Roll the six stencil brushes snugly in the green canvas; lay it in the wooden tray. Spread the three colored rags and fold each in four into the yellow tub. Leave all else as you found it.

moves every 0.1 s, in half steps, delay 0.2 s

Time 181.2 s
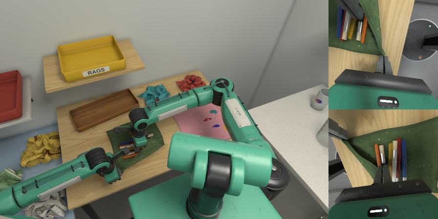C548 R471721386487599494462500592004e565659421 L454722358519595523538515409002e368664292

R527504471500500498500
R535506478
R539508486502500498500
R540508492502500496500e520494503
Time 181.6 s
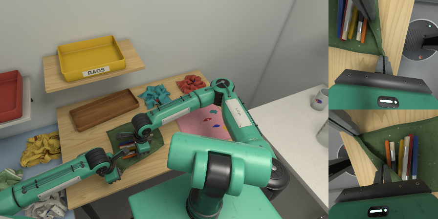C548 R475722379488599495462500592004e566659421 L454723358519595523538515409002e368664292

R538506498
R538504502502500496500 L502498498
R540504504502500494500
R536504506
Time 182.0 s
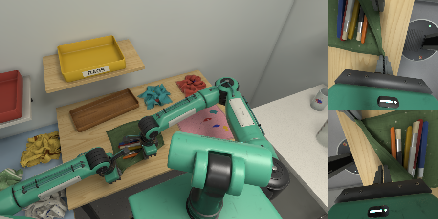C548 R483724378490599496462500592004e571659421 L454723358519595523538515409002e368664292

R528502507502500496500
R522502505
hold
R506500500
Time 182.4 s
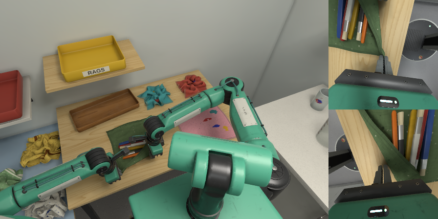C548 R490725380493600497462500592004e576659422 L454722358519595523538515409002e368664292

hold
hold
R504486496500500500536 L502492500498500500500
R504474492500500502500 L500484504496500500500
R500464490 L498478508496500498500
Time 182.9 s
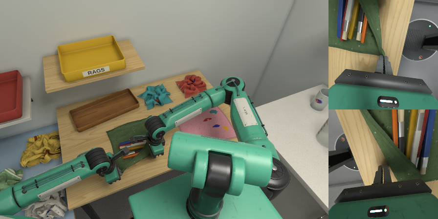C548 R491725380494600497462500592004e577658422 L454722358519595523538515409002e368664292

R496458490498498502500 L496474510496500498500
R488454495498498504500 L495474514494500498500
R482456503498500504500 L495474516494500498500
R475462511498500504500e490480498 L495478518494500498500
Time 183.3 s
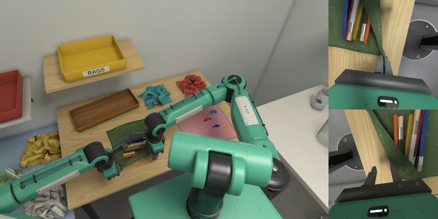C548 R490717378492600496461500592040e577655422 L453718360520596520538511408002e368662293

R469470516498500504500 L493478520494500498500
R465480516500500504500 L493480520494500496500
R465490518500500504500 L493484520494500496500
R467494520 L493486520494500498500
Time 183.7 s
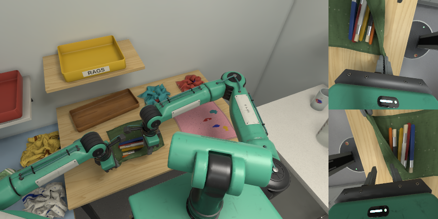C548 R484710381489599495461500592040e575651422 L451713365521597515538506408002e369660296

R469496522 L493488520496500498500
R475498517500500502500 L495492516496500498500
R483498511 L496494510
R492498504 L500496506
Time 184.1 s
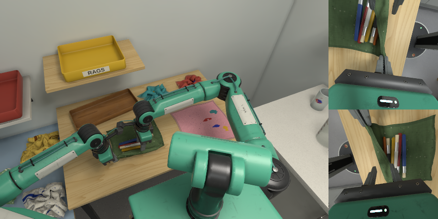C548 R476709385488599495461500592040e570651421 L449711369524597511538501408002e369659299

hold
hold
hold
R494506492498500504500
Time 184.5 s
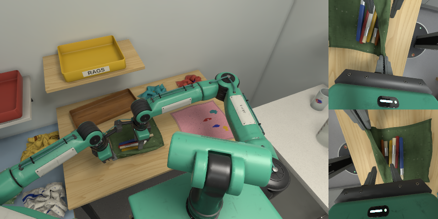C548 R474709386487599495461500592040e568652421 L449710371524597510538500408002e370659300

R483516487496502506500
R481526483496502508500
R483534483496500510500
R491540488
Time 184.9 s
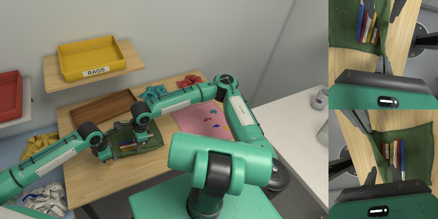C548 R471711385484599493462500592040e567654421 L449710371524597510538500408002e370659300

R498542494e498522500
R500534496
R500524496
R502512498
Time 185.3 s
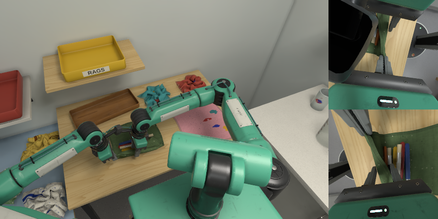C548 R469720383481598492462500592040e566659421 L449710371524597510538500408002e370659300

hold
hold
hold
R506498492500500500494 L504500496
R507498486 L504502494
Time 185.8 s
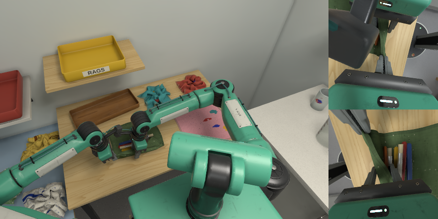C548 R469723383481598492462500592040e566661421 L449710371524597510538500408002e370659300

R509498486 L504502494
R509498486 L504502496
R511498483 L504504496
R509498486500500500494 L504504496
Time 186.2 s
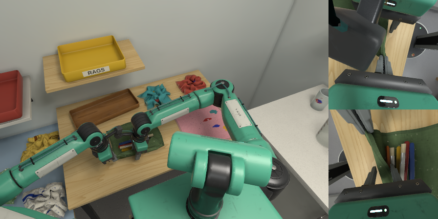C548 R470723380481598492462500592040e566661421 L449711370524597510538500408002e370659299

R508498492
R504498496500500500494
L502498498
R502500498500500502494
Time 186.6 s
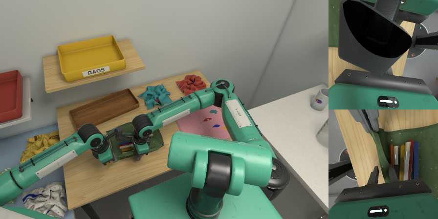C548 R471723378481598492462500592028e566661421 L449712369524597510538500408002e370660299

hold
R504498498500500500494
hold
R504502500500500500497 L504498498
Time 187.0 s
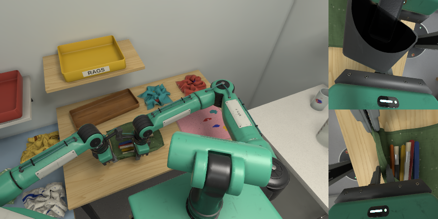C548 R471723378480598492462500592016e566661421 L449712369524597510538500408002e369660299

R508510502500500498500 L504500498498500500500
R516514503500500496506 L506500496
R522512507502500496500 L504500496498500502500
R528508509502500496500 L504500496498500504500
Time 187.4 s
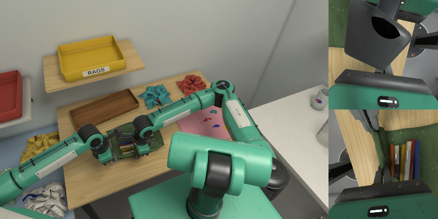C548 R472724378481598492462500592003e566662421 L449712369524597509538500408002e370660299

R532502508502500496500 L504500498498500506500
R535500510502500496500e524492503 L504498498498500506500
R537500512502500496500e526490503 L504498498498500506500
R539498512502500496500 L502498498498500506500e503490516
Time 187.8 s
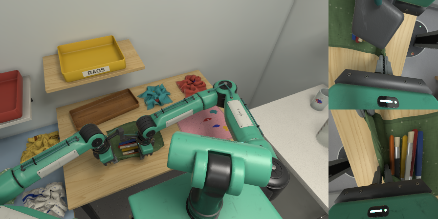C548 R477726380484599493462501592009e570662421 L450713369521597508538499408002e370659301

R539498512502500496500 L502498498498500506500
R537498512502500496500 L502498498498500506500
R537500512502500494500 L504500498496500506500
R535498512502500494500 L502498500496500508500
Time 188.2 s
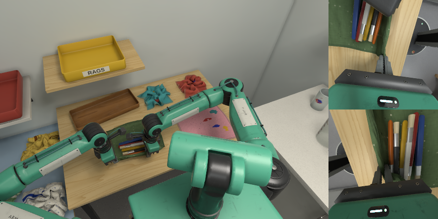C548 R485726383487599494462500592009e577660422 L450712368517598507538500408002e371657303

R535498512502500496500 L502498498498500508500
R537498510502500496500 L502498498498500506500
R537498510504500496500 L502498498496500506500
R533498510504500496500 L502498498496500506500
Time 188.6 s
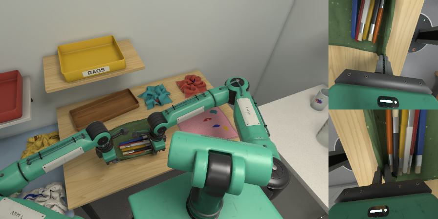C548 R492726385491599495462501592009e583659422 L450713368512599505538500408002e372657306

R531498511502500496500 L502498500498500506500
R526498509500500496500
R520498505 L502498498498500502500
R514498503502500498500 L502498498498500502500
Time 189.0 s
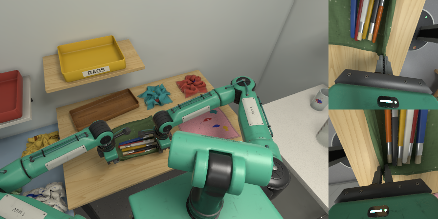C548 R499726388494600497462500592009e589658422 L450713368508600503538500408002e373656309

hold
hold
hold
hold
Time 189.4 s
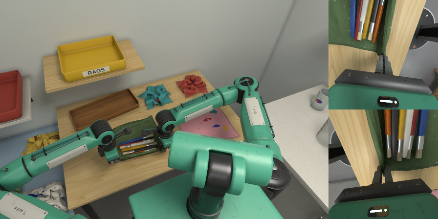C548 R502726389496600498462500592009e591658422 L450713368506600502538499408002e373655310

R496498496 L500498498502500500500
R490498493
R484500491 L500496500
R484500491 L500496502
R484500491 L500496504
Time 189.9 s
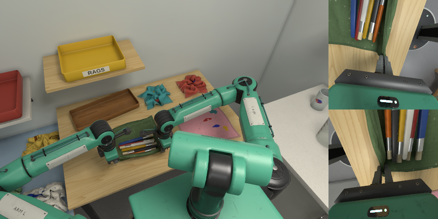C548 R500726388496600498462500592009e589658422 L450712368506600503538500408002e373655310

R486500493500500502500 L500496502500500502500
R486500497 L500494502
R486500501 L500494502500500502500
R488500507e488496501 L500496502
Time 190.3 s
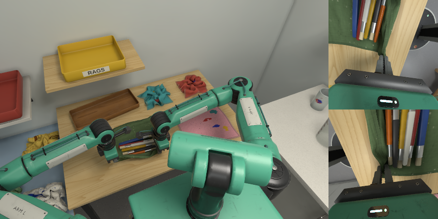C548 R497726387495600498462500592009e585658422 L449712369506600503538500408002e373655310

R491500512 L500496502
R493498516 L500496502
R495498516 L500494502
R497498512
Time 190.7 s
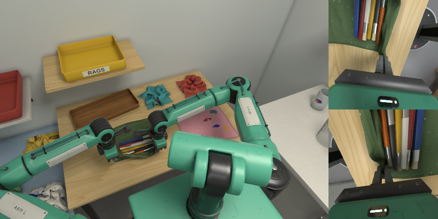C548 R494726389495600498462500592009e583658422 L449711370505600502538500408002e373655311

R498500508
hold
hold
R502498498
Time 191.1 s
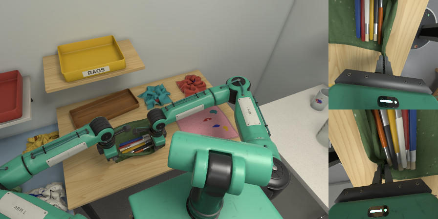C548 R493726392495600498462500592009e583658422 L449711370505600502538500408002e373655311

hold
hold
R506492500
R512488501
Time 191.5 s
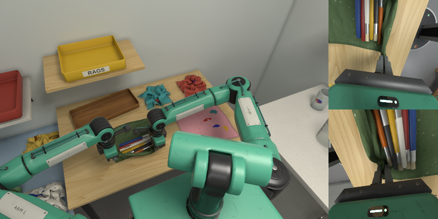C548 R493726392495600498462500592009e583658422 L449711370505600502538500408002e373655311

R514486501
R514486499
R514484499
R512486501
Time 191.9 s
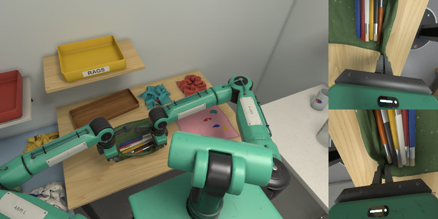C548 R495724392495600498462500592009e585657422 L449711370505600502538500408002e373655311

R508492502
hold
R502498498
hold
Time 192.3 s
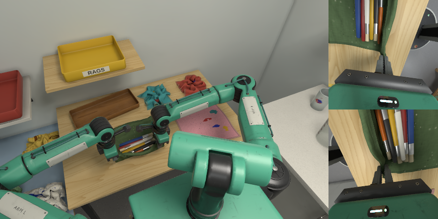C548 R497722393495600498462500592009e587656422 L449711370505600502538500408002e373655311

hold
hold
hold
hold
hold
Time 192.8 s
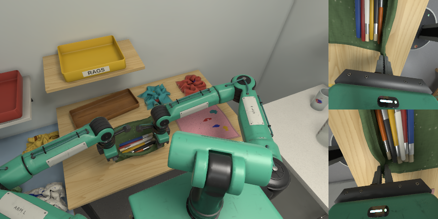C548 R497722393495600498462500592009e587656422 L449711370505600502538500408002e373655311

R502498496500500500497
hold
R500498498500500500497
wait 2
R502500498502500500504
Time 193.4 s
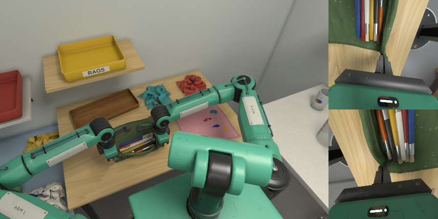C548 R497722392495600498462500592002e587656422 L449711370505600502538500408002e373655311

hold
R502498500500500500500
R502498500
hold
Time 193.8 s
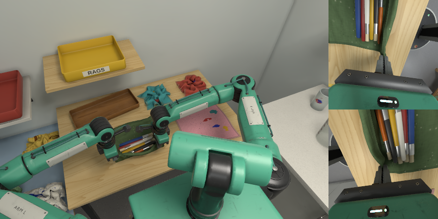C548 R497722392495600498462500592003e587656422 L449711370505600502538500408002e373655311

hold
R502492500 L500496500
R500484502 L500496502
R500478506 L500494504
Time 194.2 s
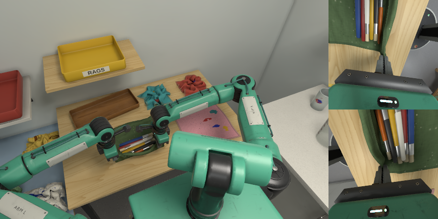C548 R497722392495600498462500592003e587656422 L449711370505600502538500408002e373655311

R500474506 L500494506500500502500
R500472506 L498494506
R500474506 L498494504
R500480504 L500494502
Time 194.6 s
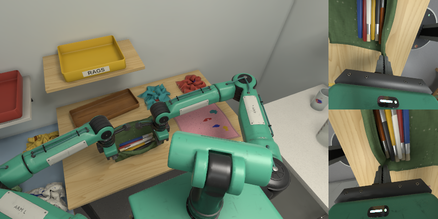C548 R496717394495600498462500592003e587654422 L448710372505600502538500408002e374654312

R500486502 L500494502
R500492502
hold
R502498498
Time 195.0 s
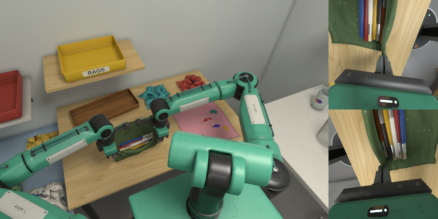C548 R496714395495600498462500592003e588652422 L448709373505600502538500408002e374654312

hold
hold
R502496500 L502496498
R500492502 L502492500498500500500
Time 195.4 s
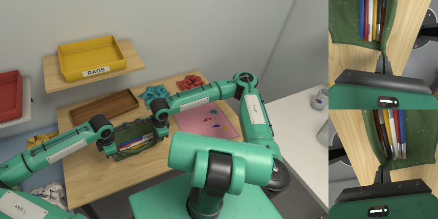C548 R496714395495600498462500592003e588652422 L448709373504600502538500408002e374654312

R500490504 L502486502
R498488504 L500484504
R498488506e496488498 L500486504
R498488506 L498488506e502492504
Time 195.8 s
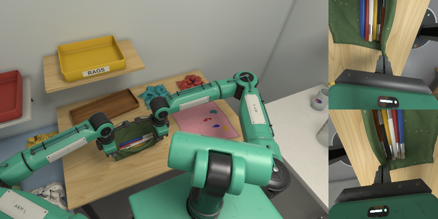C548 R496713396495600498462500592003e588651422 L448707373505600502538500408002e374653313

R498490508 L498488508
R498490508 L498486510
R498492508 L496492510
R496494510 L497494512498500498500
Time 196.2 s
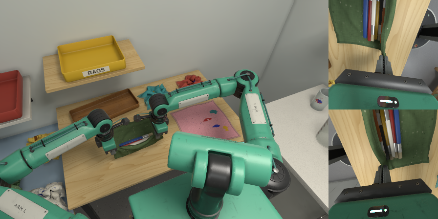C548 R495710398495600498462500592003e588649421 L447705375505600501538500408002e375651313

R496496510498498498500 L497496512
R496498510494500498500 L497498512496502498500
R496498510494500498500 L495500510496500498500
R498500508496500498500 L496500510496500498500
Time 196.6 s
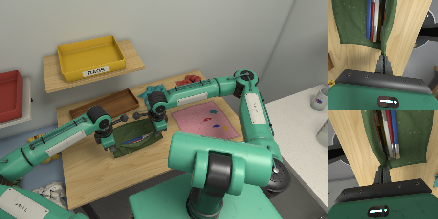C548 R494710400496600497461502592003e587649421 L446704378506600500538498408002e375651314

R498500506 L498498508
R500498504498500500500 L498498504498500500500
hold
L502498500
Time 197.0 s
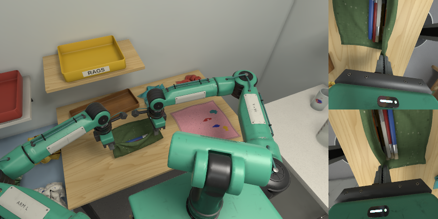C548 R493710402497600494461505592003e586650422 L445704380507600497538495408002e376652316

hold
hold
R500500500500500498500
R498500502498500498500 L498498504498500498500
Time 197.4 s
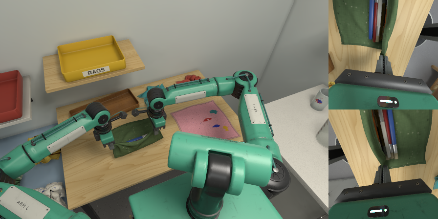C548 R493710402497600493461505592003e586650422 L445704380507600497538494408002e376652316

R498500506496500498500 L496500510494500496500
R497500512492500496500 L495502516492500496500
R495502516490500496500 L493504520490500496500
R493502516488500495500 L491506522486500495500
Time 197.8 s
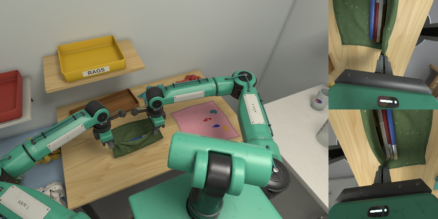C548 R493710403499600491462508592003e586650422 L444704382509599494538491408002e376652317

R495504516486500495500 L491508520484498493500
R495506516484500493500 L493510520482498493500
R495510514480500491500 L493512518480500493500
R495510512478500491500 L493514518480500493500
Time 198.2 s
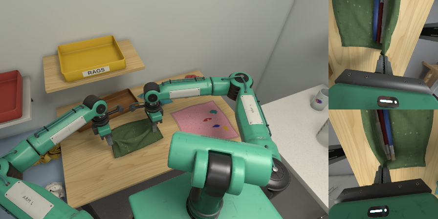C548 R491711407502598480462519591003e583652422 L442706387513598483538479410002e378654321

R497512512478500491500 L495518516480500491500e520510531
R496514510480500491500 L495518514480500491500
R496514508480500491500 L497518512480500491500
R498514508478500491500 L496520510480500491500
